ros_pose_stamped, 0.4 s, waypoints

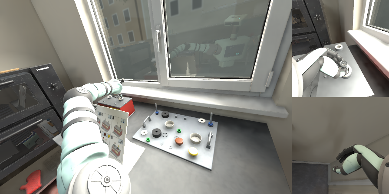R 721 -148 322, 0 1 -100, 98 -19 0, 22, tips 13 22 105, 20 56 105, 5 57 106. L 335 884 165, 51 34 -79, 58 -81 3, 17, tips 13 -23 104, 20 -54 105, 6 -52 105. Base. Head 59 20. Camera 153 82 510, 40 80 -44, 84 -52 -17
right_pose: {position: {x: 0.7209, y: -0.1482, z: 0.3217}, orientation: {x: -0.771, y: -0.637, z: -0.004, w: 0.002}}
right_gripper: {position: 0.0217}
right_thumb: {thumb_x: 0.0128, thumb_y: 0.0224, thumb_z: 0.1047}
right_index: {index_x: 0.0198, index_y: 0.0563, index_z: 0.1052}
right_middle: {middle_x: 0.0050, middle_y: 0.0571, middle_z: 0.1056}
left_pose: {position: {x: 0.3345, y: 0.8841, z: 0.1646}, orientation: {x: -0.899, y: -0.295, z: -0.310, w: 0.086}}
left_gripper: {position: 0.0171}
left_thumb: {thumb_x: 0.0134, thumb_y: -0.0232, thumb_z: 0.1042}
left_index: {index_x: 0.0205, index_y: -0.0535, index_z: 0.1053}
left_middle: {middle_x: 0.0057, middle_y: -0.0522, middle_z: 0.1051}
base: {forward: 0.0000, left: 0.0000, turn_left: 0.000}
head: {pan: 1.027, tilt: 0.354}

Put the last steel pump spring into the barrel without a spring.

right_pose: {position: {x: 0.7209, y: -0.1482, z: 0.3217}, orientation: {x: -0.771, y: -0.637, z: -0.004, w: 0.001}}
right_gripper: {position: 0.0218}
right_thumb: {thumb_x: 0.0129, thumb_y: 0.0220, thumb_z: 0.1048}
right_index: {index_x: 0.0196, index_y: 0.0561, index_z: 0.1059}
right_middle: {middle_x: 0.0050, middle_y: 0.0570, middle_z: 0.1056}
left_pose: {position: {x: 0.3345, y: 0.8843, z: 0.1645}, orientation: {x: -0.899, y: -0.296, z: -0.310, w: 0.086}}
left_gripper: {position: 0.0181}
left_thumb: {thumb_x: 0.0133, thumb_y: -0.0220, thumb_z: 0.1043}
left_index: {index_x: 0.0204, index_y: -0.0546, index_z: 0.1054}
left_middle: {middle_x: 0.0057, middle_y: -0.0532, middle_z: 0.1052}
base: {forward: 0.0000, left: 0.0000, turn_left: 0.001}
